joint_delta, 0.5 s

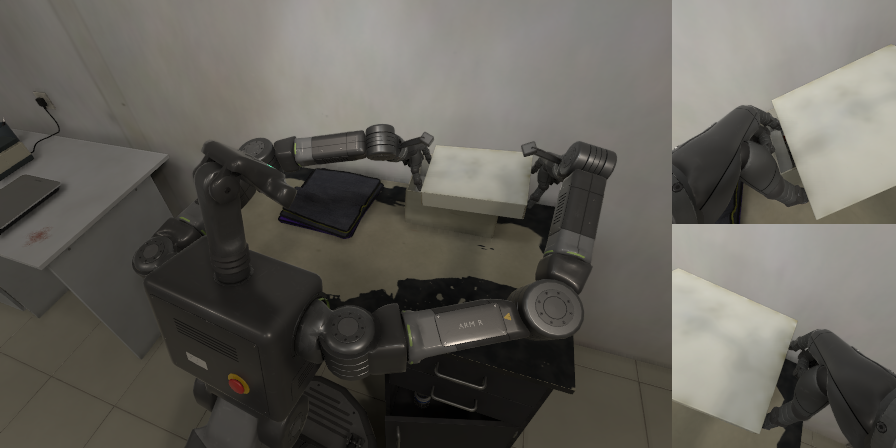R joints 103 59 -63 63 92 -70 1, 655 -441 230, 10 27 -96, 99 8 12, 69, tips 12 -9 122, 15 108 123, 7 44 74, -10 40 66, -21 39 59. L joints 113 -5 -85 66 58 -70 87, 641 -175 216, 15 -35 -93, -99 -9 -13, 64, tips 15 8 123, 15 -99 126, 6 -43 74, -10 -40 66, -22 -39 60. Torso joints 150. Base. Camera -193 -405 870, 60 39 -70, 46 -88 -10

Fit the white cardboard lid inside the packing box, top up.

R500498500501500501502500t507500501i501504498m500500499r500500500l500500500 L500498501499501502499499t503500500i502501500m500500500r500500500l501500499 B516514504
